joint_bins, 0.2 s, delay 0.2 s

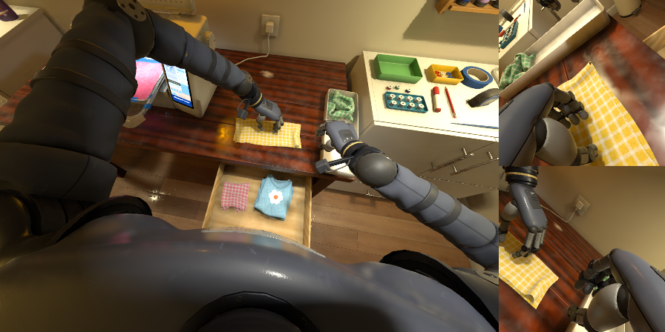R joints 22 58 -50 136 5 -58 59, 464 -161 327, 37 11 -92, 88 27 39, 22, tips 15 28 125, 21 66 125, 4 66 125, -13 66 122, -28 68 109. L joints 98 12 -142 76 -4 26 92, 546 16 233, 0 0 -100, -5 100 0, 36, tips 15 -21 125, 21 -72 125, 4 -72 125, -12 -73 122, -28 -74 109. Torso joints 658. Base. Camera 110 11 802, 41 8 -91, 19 -98 0

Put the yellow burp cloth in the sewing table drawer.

128 128 128 128 128 128 128 59 128 128 128 128 128 128 128 128 128 128 128 128 128 128 128 123 130 133 126 117 128 134 95 128 128 128 128 128 128 128 128 128 128 128 128 128 128 128 128 128 128 128
